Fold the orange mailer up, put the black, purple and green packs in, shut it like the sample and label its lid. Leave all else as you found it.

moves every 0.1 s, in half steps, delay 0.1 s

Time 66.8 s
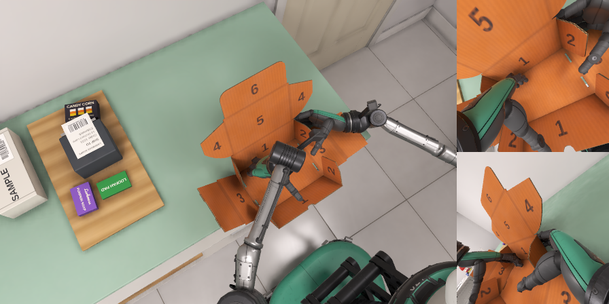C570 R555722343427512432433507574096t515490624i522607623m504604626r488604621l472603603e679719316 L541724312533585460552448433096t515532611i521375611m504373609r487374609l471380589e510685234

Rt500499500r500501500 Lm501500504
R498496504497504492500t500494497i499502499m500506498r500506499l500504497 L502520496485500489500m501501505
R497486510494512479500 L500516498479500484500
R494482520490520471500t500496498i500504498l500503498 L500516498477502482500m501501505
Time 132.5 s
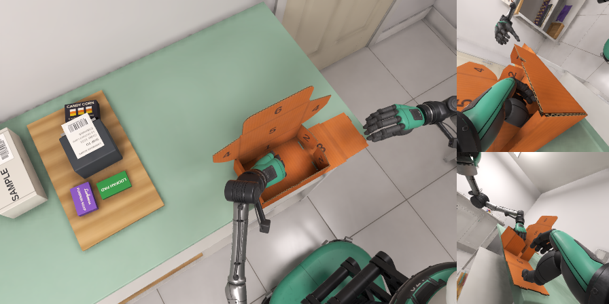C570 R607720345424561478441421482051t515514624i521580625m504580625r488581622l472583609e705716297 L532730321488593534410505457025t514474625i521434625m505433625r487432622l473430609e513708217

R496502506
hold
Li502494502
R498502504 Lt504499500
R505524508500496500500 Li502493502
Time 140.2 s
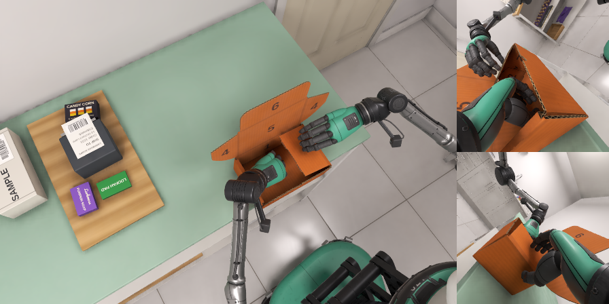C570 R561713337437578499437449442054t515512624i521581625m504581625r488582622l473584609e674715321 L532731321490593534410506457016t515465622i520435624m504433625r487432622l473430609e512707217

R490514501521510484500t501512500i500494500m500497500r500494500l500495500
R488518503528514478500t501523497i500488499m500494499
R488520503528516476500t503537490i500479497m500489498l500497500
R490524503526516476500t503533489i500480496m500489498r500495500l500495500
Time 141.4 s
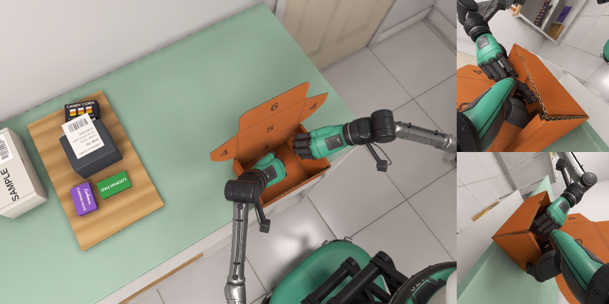C570 R560725339471586542414496449022t514530622i521567624m504568624r488568622l473570609e672709326 L532731321489593534410505457018t514468623i520437623m504433625r487432622l473430609e512707217

R496520506m500499500 Lt501504502
R496520506
R495520508498498500500t502496502i500505502m500503502r500498500l500499500
R497516508t502494503m500498502r500494500l500495500 Lt501505501
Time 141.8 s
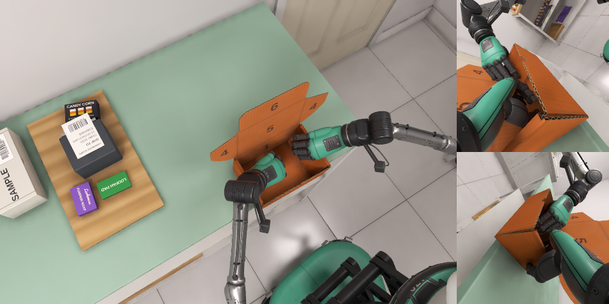C570 R560727339470586542415496448024t513529622i521569624m504568624r488569622l473571609e672710326 L532731321489593534410505457017t514467623i520436624m504433625r487432622l473430609e512707217

R499508508t502494502
R502498506t502508498i500495499m500498499r500499500l500498500
R503496508t503527491i500486497m500494497
R503496508t505540482i499478493m500489495
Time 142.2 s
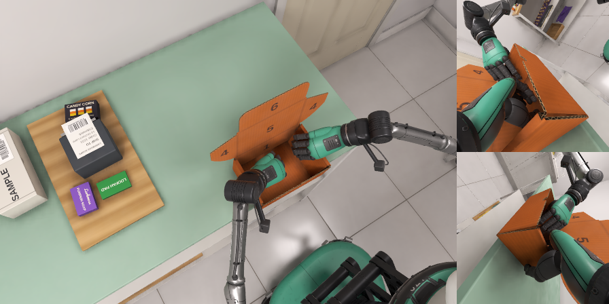C570 R560728340470586541415496448022t516533622i521570625m504568625r488566622l473567609e673710326 L532731321489593534410505457018t514467623i520436624m504433625r487432622l473430609e512707217

R503494508i499478493r500497499
R504492506t504532484i499475492m501486495r500492497l499498500
R502488504t503530484m501486495r500492497l500497500
R498486500t503528485m501490497r500496499l500495500
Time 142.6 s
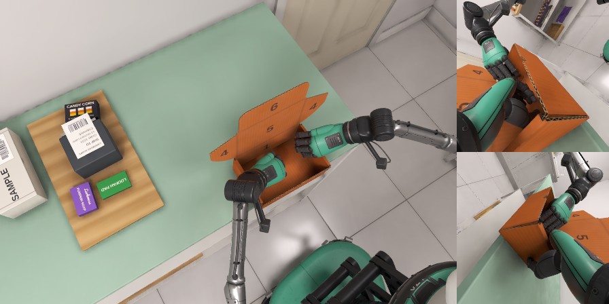C570 R562728341471586541415496448004t517542620i521560623m504561623r488562620l472566609e674709326 L532731321489593534410505457018t514468623i520437623m504433625r487432622l473430609e512707217

R498486502t503528485i499484494m500490497l500496500
Rt503529484i499483494l500496500 Lt501504501
Ri500482493m500488496r500496499l500497500
R498492502t503530483i500481492
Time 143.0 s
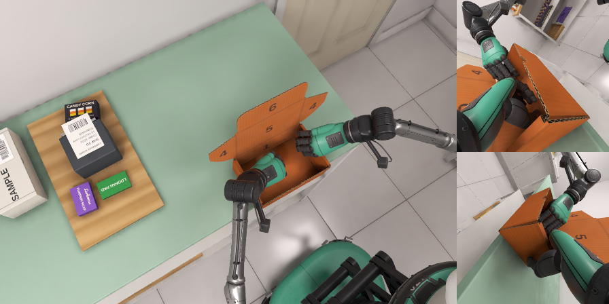C570 R562727341471586541415496448003t517542621i520560624m504561624r488562621l472562609e674709326 L532730321490593534410506457018t514469623i520437623m504433625r487432622l473430609e512707217

hold
Rt502531482i499480492m501487495r501495498l500497499
hold
hold
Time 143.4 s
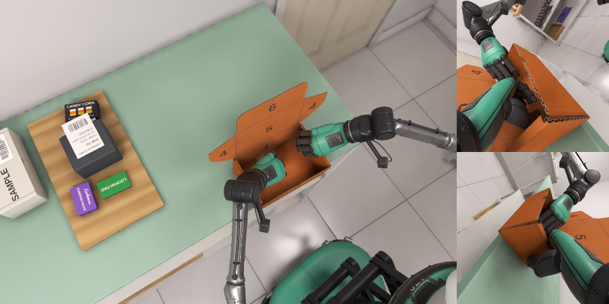C570 R562726341471586541415496447003t517542622i523560624m505560625r488561621l473561609e673709326 L532730321490593534410506457019t514469623i520437623m504433625r487432622l473430609e512707217

hold
R498504498506502504500
R494514496510502507500t500527486i496485494m499490496r500497499l501498500
R494520494510502507500t498520491i496489496m499492497r500498500l501499500
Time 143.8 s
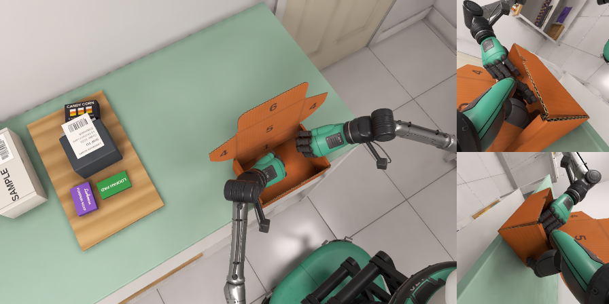C570 R561727341469584544415496448003t518541622i523559624m505559625r488560621l473561609e675710325 L532731321489593534410505457018t514468623i520437624m504433625r487432622l473430609e512707217

R492522493508500505500t497517493i497492497m500494497r500499500
R492528495t498514495i500494498m500495498l501500500
R492532499t499512496i500496499
R492538499t500511496i500497499m500497499l499500500
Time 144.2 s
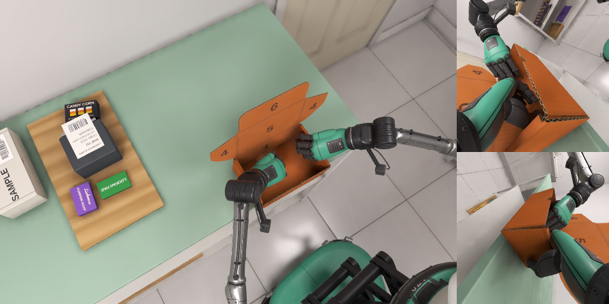C570 R561729340466581548415495448005t513539623i521558624m504559625r488560621l474561609e676711324 L532731321489593534410505457019t514469623i520437623m504433625r487432622l473430609e512707217

R494540502t501511496i500498499r500501500
R494540502t504511496i500497499r499500500
R494536502
R494526502t504511497
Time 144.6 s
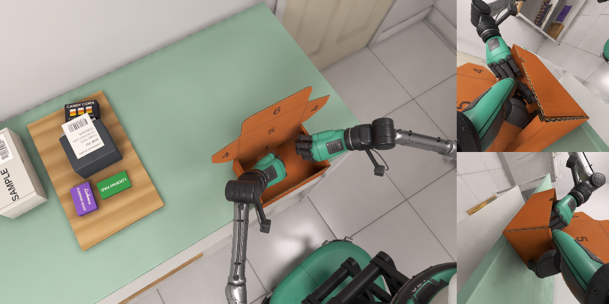C570 R561729340466581547415495448005t512538623i521557624m504558624r487560621l473561609e676711324 L532731321489593534410505457019t514469623i519437623m504433625r487432622l473430609e512707217

R494516502t504510497
R494506502i500498499m500498499
R494500502
R494500500
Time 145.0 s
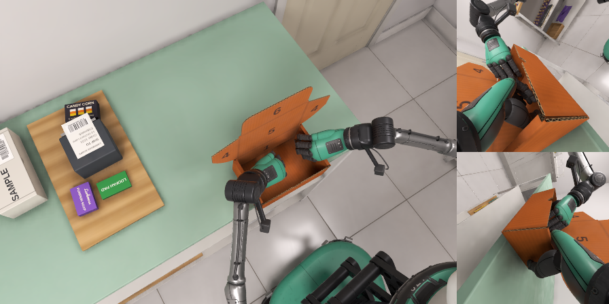C570 R561729341467582547415496448006t514537623i521558624m504558624r487560621l472561609e676711325 L532731321489593534410505457019t514469623i519437624m504433625r487432622l473430609e512707217

Ri500498500
Rt500510497m500499500
hold
Rm500498499
Rt499511496 B500503497
Ri500497499 B500510492
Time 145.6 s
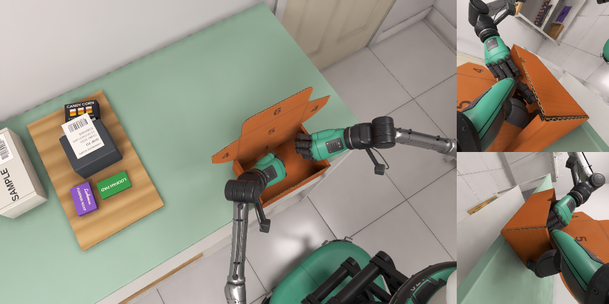C570 R561728340467581548414495448006t514537623i521558624m504558625r487560621l472561609e676710324 L532731321489593534410505457019t514469623i520437623m504433625r487432622l473430609e512707217

R494504498 B501518486
Rt499511497 B501525480
Ri500498499 B501531475
B501538470
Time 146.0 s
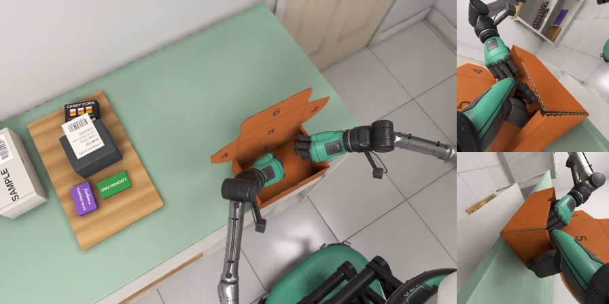C570 R560728339469581549412496453006t513536624i521557624m504558624r487560621l472561609e674710316 L530731321491593534408505462019t514468623i520436624m504433625r487432622l473430609e504707218

Rt500513496 Lt501503501 B502544465
Ri500499500m501499500 Li501497501 B503550460
Lt501502501i501498501 B503555456
Rt501513495 B503559453
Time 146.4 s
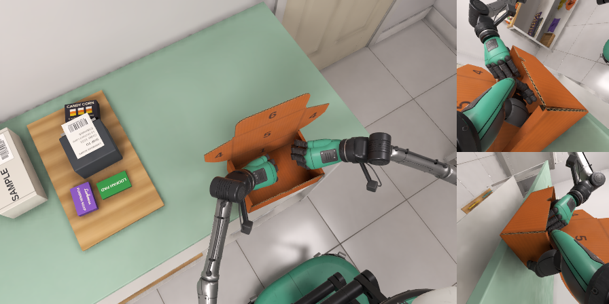C570 R557728333475581553407496463006t512536624i521557624m504558625r487560621l472561609e667710298 L525731319495594535404505473020t514469623i520435624m504433625r487432622l473430609e488707219

Lt501501501 B504563450
B504566447
B505568445
Lt501503501 B505569444
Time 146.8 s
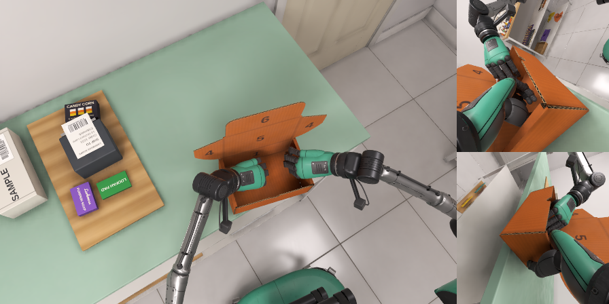C570 R552728327483581556403496477006t512536624i521557624m505558625r487560621l472561609e656710276 L518731317500594535401505488019t514468623i520435624m504433625r487432622l473430609e467707225

B505570444
Lt501504501i501498502 B504570443
B504570444
B504568445
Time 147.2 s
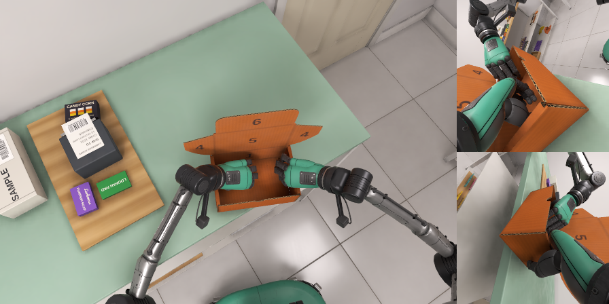C570 R545728321493581558400496494006t512536624i521557624m505558625r487560621l472561609e640710254 L511731317506594535400505504019t514468623i520435624m504433625r487432622l473430609e445707234

Lt501504501 B504566448
B504562450
B504558453
B503554457
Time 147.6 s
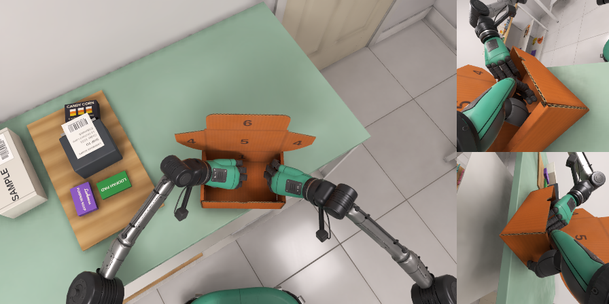C570 R539728317501581558400496508006t512536624i521557624m505558625r487560621l472561609e622710237 L504731318511593534402505518019t514469623i520436624m504433625r487432622l473430609e427707245

B502549461
B502543466
B502536470
Rt502513496 B501530476
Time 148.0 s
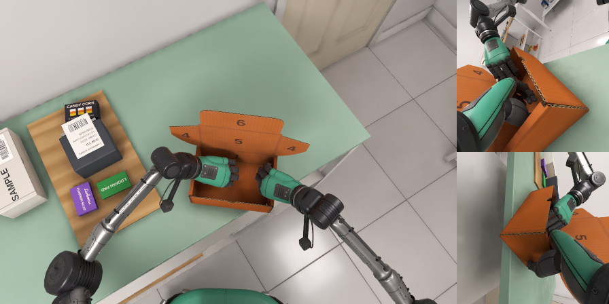C570 R533728315508581558402496519006t512536624i521557624m505558625r487560621l472561609e609710226 L499731319515594532405506529019t515468623i520436624m504433625r487432622l473430609e415707255

B501523481
Li501497501 B501516487
B500509493
hold
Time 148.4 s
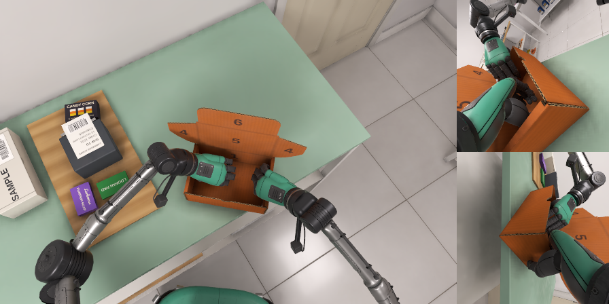C570 R532728314510581557403496522006t512536624i521557624m505558625r487560621l472561609e603710222 L497731320516594532406505532019t514468623i520435624m504433625r487432622l473430609e411707259

hold
hold
Rt502514495i500498499m499497499
hold
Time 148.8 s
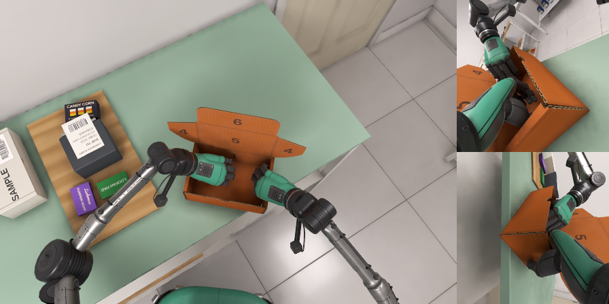C570 R532728314509581557403496522006t512537624i521557624m504558625r487560621l472561609e603710222 L498731320516594532405505532019t514469623i520436624m504433625r487432622l473430609e411707259

hold
R500502532500496500500 L498502526500496500500
R499502558500492500500 L498502550500492500500
R501502570498492500500 L499504562500490500500
R499502562498492500500 L500504554500492500500t500503500m500499500
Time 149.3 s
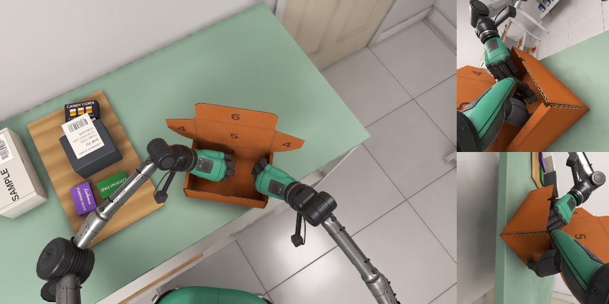C570 R532728322508581558402496519005t512538624i521558624m504558625r487560621l472561609e599710228 L497730326515594532404505529023t515471624i521434625m504433625r487432622l473430609e414706262

R500500554500492500500 L500504546500492500500i500498501
R500500548500492500500t502510497 L499498542500492500500t500506501i500495501m500497500r500497500l500498500
R502500530t501503499i500499500m500499500 L498462524t500512501i500488501m500492500r500492500l500492500
Rt500499500i500501500m500501500r500501500l500501500 L500420504t500511500i500486500m500491500r500491500l500491500
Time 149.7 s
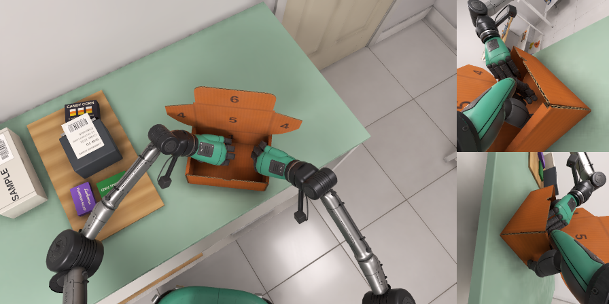C570 R532728333504582558401496513006t512538624i521558624m504559625r487560621l472561609e595709235 L497730335513594532403505523029t515475624i521431626m504431625r487431622l473429609e418703265

R500500498t500499500i500501500m500502500r500502500l500502500 L501392488502500500500t500506500i500493500
R501494492t500498500i500502500m500502500r500503500l500503500 L499392484t500499500i500502500m500499500r500499500l500500499
R503476482t500498500i500502500m500503500r500503500l500503500 L493406485500496500500t500503500i500499500m500496500r500496500l500496500
R506456468t500493500i500506500m500506500r500506500l500506500 L485422489498492496500t500509500i500492500m500491500r500491500l500491500
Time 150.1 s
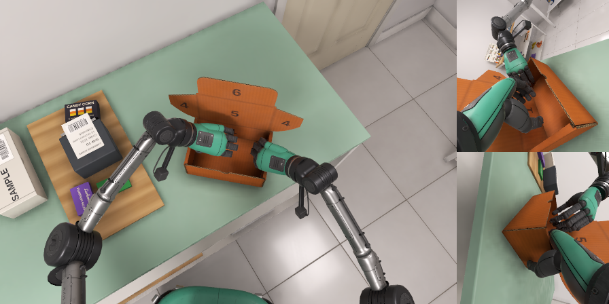C570 R532727332504582558401496513010t512535624i521560625m503560625r487562621l473563609e596709235 L497709333513594533403505523044t515482625i521424626m504424625r487424622l473422609e418695268

R507440456t501487500i500512500m500511500r500511501l500510500 L469450492495480492500t500515500i500485500m500485500r500485500l500488500e467488491
R510432453500502502500t502496500i500504500m500502500r500502501l500502500 L456474493491470487500t500514500i500487500m500487500r500487500l500491499
R511438463495506508500t502496500i500504500m500502500r500502500l500502500 L448490494491466485500
R514454477489510515500i500500501r500498500 L446496496491466483500l500496498
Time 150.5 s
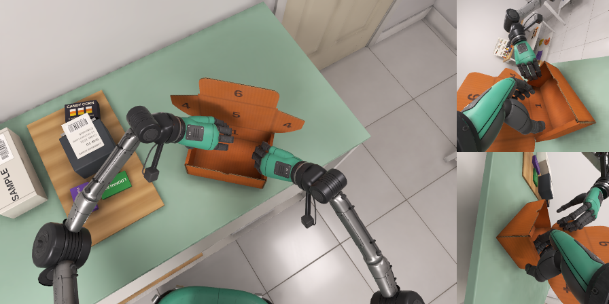C570 R534715324504581558401495514026t513527624i521569625m503568625r487569622l473570609e601705231 L490700331514594531401512507073t515497625i521409626m504409626r487409622l473409609e410695265

R518470495484516523500 L446498500491464483500
R522480506482518529500i500499500l500501500 L446500500489464485500
R521484510482520531500i500499500 L446498498489466485500
R519484508480520529500 L444498496491466485500
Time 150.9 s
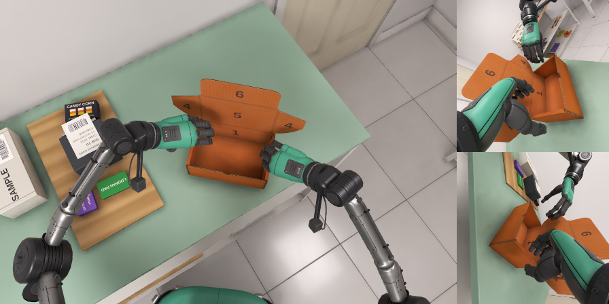C570 R537709323495587548406480526027t514526624i521569625m503568625r487569622l473570609e602705230 L479699331517594528404523481077t515500625i521408626m504408625r487407622l473409608e400698257

R519482508480520529500 L444498496491464485500
R519482508482520529500 L446498496491464485500
R521484508482520529500 L446496498491466485500
R521484508482520529500 L446496498491466485500
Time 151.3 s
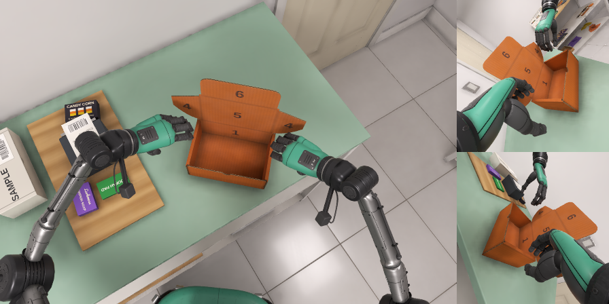C570 R541705324483591538416466543027t514526624i521568625m503568625r487569622l473571609e602705229 L468699331521594527416531456077t515500625i521408626m504408625r487407622l473409609e391699249

R521484508482520529500 L446498496491464485500
R521484508482520529500 L446498496489464485500
R522484506482520529500 L444498498489466485500
R521484508482520529500 L440496501491466485500
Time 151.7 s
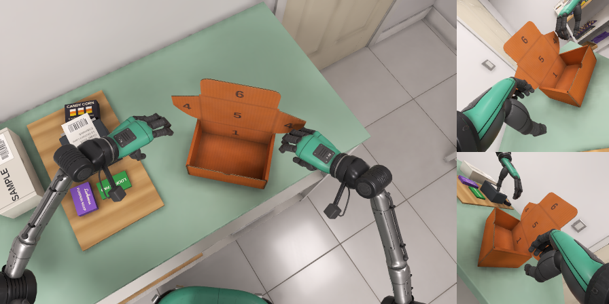C570 R545702325468590529432457559027t514526624i521568625m503568625r487569622l473571609e603706228 L456698330524594525433535434077t515500625i521408626m504408625r487407622l473409609e383698240

R519486508482520529500 L429498511491464485500
R519484508482520529500 L418496522491464485500
R522486506482520527500 L407498533491464485500
R522486506482518529500 L401496538491464485500e483480483
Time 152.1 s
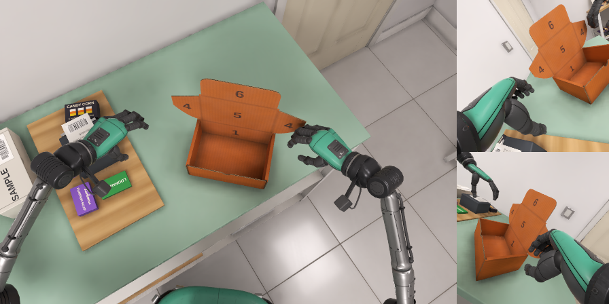C570 R548699326454586523451453574027t514526624i521568625m503568625r487569622l473571609e603707226 L441698333528592526456536418077t515500625i521408626m504408625r487407622l473409609e378695233

R522486506482518529500 L399498540491464485500
R519486508482520529500 L399496540491466485500
R519486508482520529500 L399498540491466485500
R517486511482520527500 L397496540491464485500
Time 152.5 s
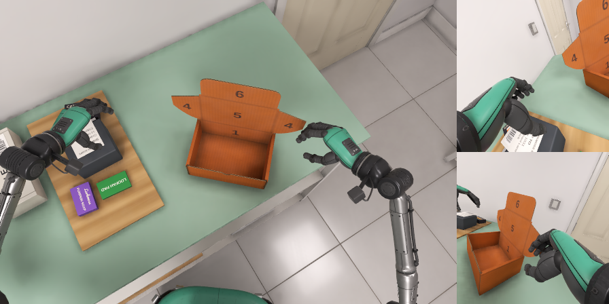C570 R553695328438576520474456586027t514526624i521568625m503568625r487569622l473571609e604708224 L418697343533591527485533407077t515500625i521408626m504408625r487407622l473409609e376692232

R515486517482518527500 L397496540491464487500
R512488521484518525500 L399496540491464487500
R510488523484516525500 L401500540491466487500
R510488525484516525500 L407502537493470487500
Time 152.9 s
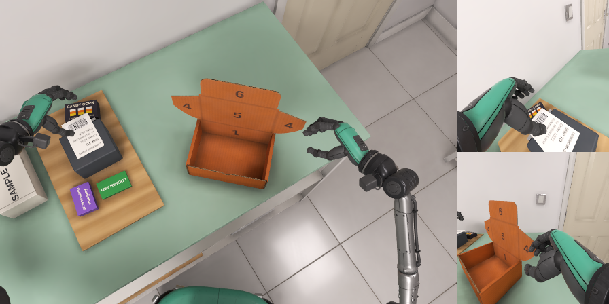C570 R555693331429567520491463593027t514526624i521568625m503568625r487569622l473571609e603708225 L399697351535589529509527404077t515500625i521408626m504408625r487407622l473409609e378692236

R508488525484518525500 L417504534496482494500
R508490523484518523500 L428510528
R508490523484516525500 L434512527
R510488523484516525500 L440510525
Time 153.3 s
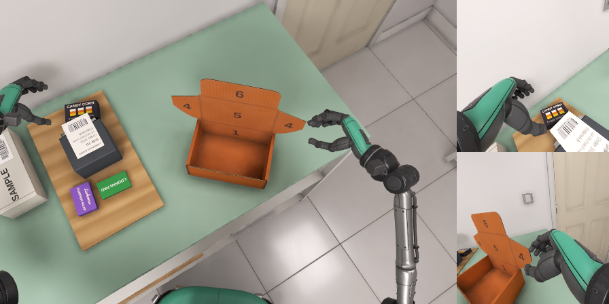C570 R556690336420556522508474596027t514526624i521568625m503568625r487569622l473571609e601708228 L383698358536589530520524405077t515500625i521408626m504408625r487407622l473409609e382690243

R510488523484518525500 L463506515
R508490521486516523500 L486502505
R505494512491510513500
R502496504
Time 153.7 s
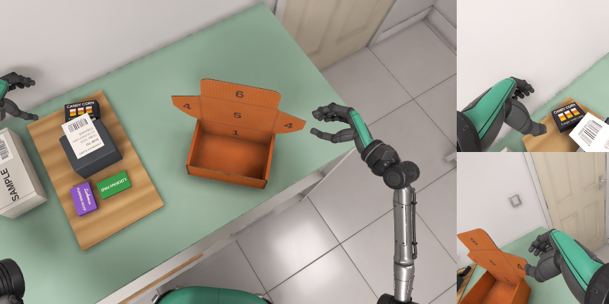C570 R558687341414544526523487597027t514526624i521568625m503568625r487569622l473571609e600708229 L376699361535589530520524405077t515500625i521408626m504408625r487407622l473409609e384689246

R500498500500502500500
hold
R500500500
hold
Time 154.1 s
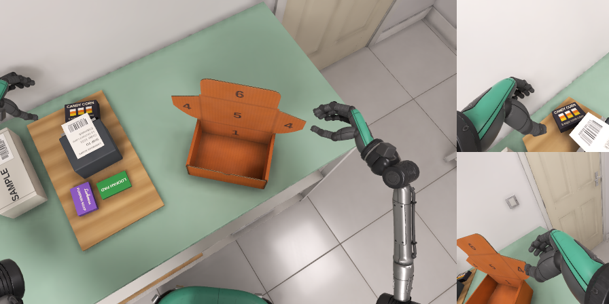C570 R558687341414544527524487596027t514526624i521568625m503568625r487569622l473571609e600708229 L376699361535589530520524405077t515500625i521408626m504408625r487407622l473409609e384689246

hold
R498500498
R498500496
R500498496
R500498496
hold
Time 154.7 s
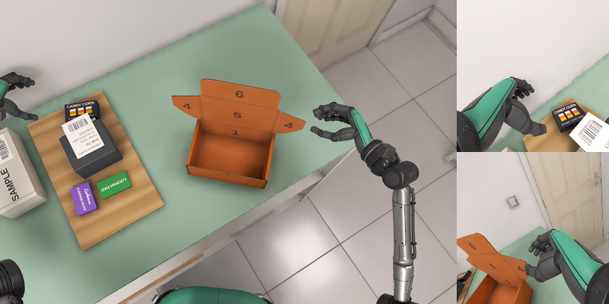C570 R558687341414544527524487596027t514526624i521568625m503568625r487569622l473571609e601708229 L376699361535589530520524405077t515500625i521408626m504408625r487407622l473409609e384689246

hold
L515530507494500498500t500498500i500501500m500501500r500501500l499497499
L533558517488500497500t500497500
L543574519484502497500t500499500l499498499
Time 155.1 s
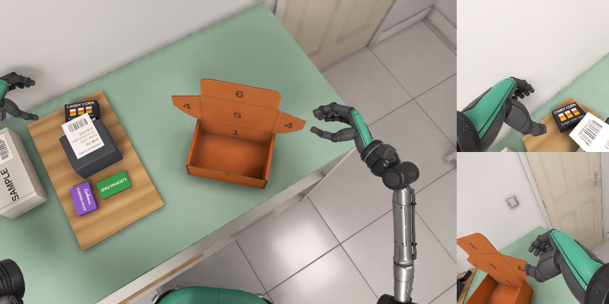C570 R558687340414544527524487596027t514526624i521568625m503568625r487569622l473571609e601708229 L379705362536589526520520404075t515498625i521408626m504408625r487408622l473408608e385691247

L541568517484502495500t500497500i500501500m500501500
L539566513485500493500t500492500i500504500m500503499
L537560511486500495500t500499500i499500500m500501500r500502500l499499500
L533552509492500497500t500495500i500503500m500503500
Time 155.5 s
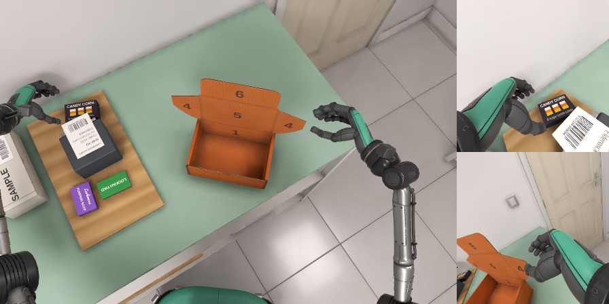C570 R558687341414544527524487596027t514526624i521568625m503568625r487569622l473571609e601708229 L387718365540590517520510403068t515494625i521411626m504410625r487408622l473410609e391693252

L528542506t500503500i500500499m500500501
L524536504
L520528504500500500500i500499500m500499500
L512516501
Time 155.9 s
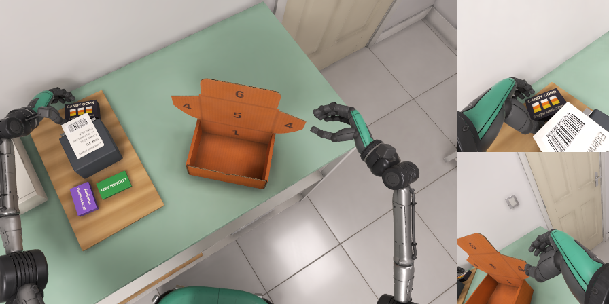C570 R558687340414544527524487596027t514526624i521568625m503568625r487569622l473571609e601708229 L393726366540590515520507402069t515495625i521411625m504410626r487410622l472408608e393697252

L506506500
hold
Lt500499500i500503500m500503500r500503500l500503501
Lt500493500i500508500m500508500r500508500l500508501
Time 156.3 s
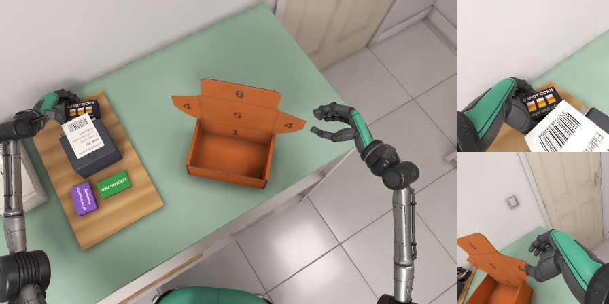C570 R558687340414544527524487596027t514526624i521568625m503568625r487569622l473571609e601708229 L394728366540590515520507402070t515496625i521411625m504410625r487410622l472408608e393697252

Lt500490500i500512500m500512500r500512500l500512501
Lt500490500i500512500m500512500r500512500l500511500
Lt500490500i500505500m500505500r500505500l500503499
Lt500498500i500501500m500499500r501500500l500502500
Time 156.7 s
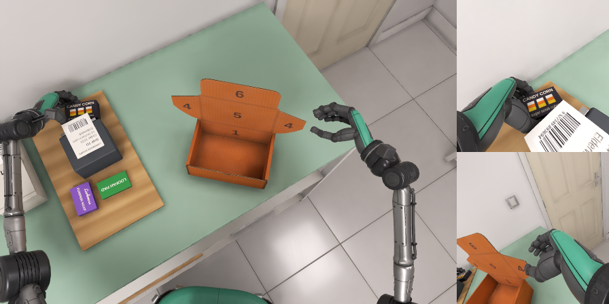C570 R558687340414544527524487596027t514526624i521568625m503568625r487569622l473571609e601708229 L394728366540590515520507402054t515490625i521421626m504421626r487421622l473422610e393697252

Lt500491499i500502499m500499499r500501500
Lt500486498i500506499m500502499
Lt500486498m500504499r500501500
Lt500485498i500509499m500506499r500502500l500502500
Li500510499l500503500
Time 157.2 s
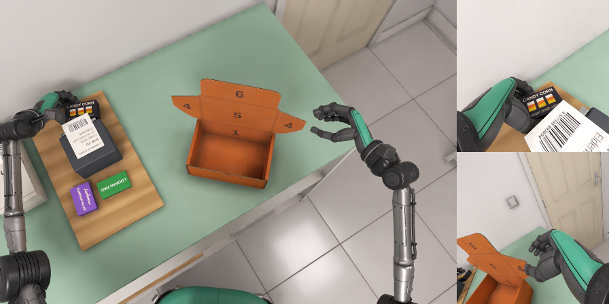C570 R558687340414544527524487596027t514526624i521568625m503568625r487569622l473571609e601708229 L394728366540590515520507402053t515488624i521420625m504420625r487420622l473424610e393697252

hold
Li500509499
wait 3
L500496500
hold
hold
L500498498
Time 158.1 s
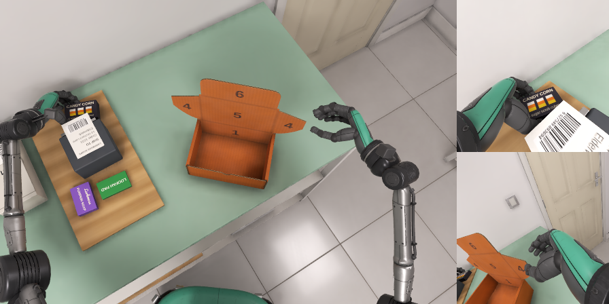C570 R558687341414544527524487596027t514526624i521568625m503568625r487569622l473571609e601708229 L394728366540590515520507402053t515489624i521421625m504421625r487421622l473425610e393697252

hold
L492488497
L480470494
L469448492502500500500e484474497
L459432489506500502500
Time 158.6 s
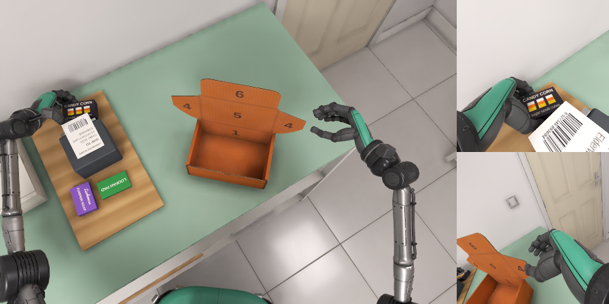C570 R558687341414544527524488596027t514526624i521568625m503568625r487569622l473571609e601708229 L391724365540590515520507402053t515489624i521421625m504421625r487421622l473425610e391695252

L451420484513500507500
L452414478521500512500
L476420474521502512500
L516432473511504507500
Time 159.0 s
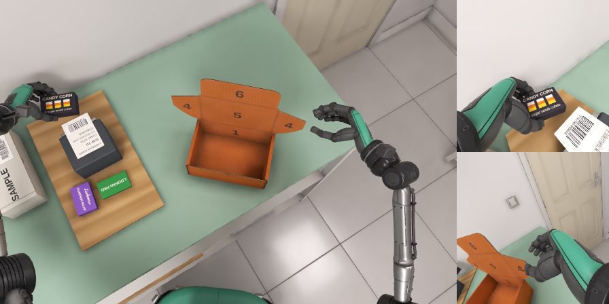C570 R558687341414544527523488596027t514526624i521568625m503568625r487569622l473571609e601708229 L382708363535590525520519404053t515489624i521421625m504421625r487421622l473425610e385691246

L560454471502508502500
R502500500 L591472471498510500500
L607486470496512498500
L611494469494510498500e493504485
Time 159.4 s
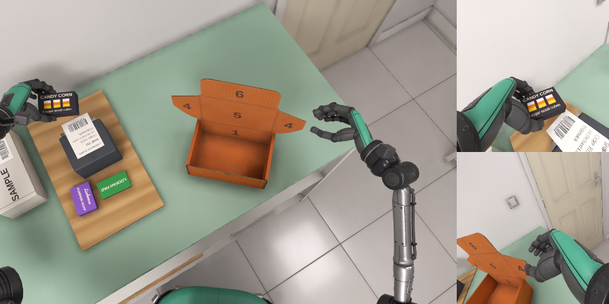C570 R558687341414544527524488596027t514526624i521568625m503568625r487569622l473571609e601708229 L398700356535591525513521403053t515489624i521421625m504421625r487421622l473425610e382692241

L611498467494510498500
L611500467494510498500t502484498r500503499
L611500469494510496500
L613500469496510496500
